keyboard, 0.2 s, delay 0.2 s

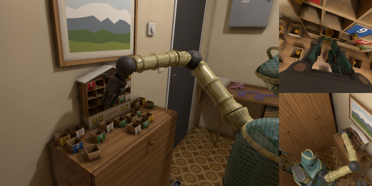R -150 323 807, -41 86 30, 59 0 81, 29. Camera 468, 1 32 95, 100 -3 0

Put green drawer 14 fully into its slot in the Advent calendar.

> a10 w7
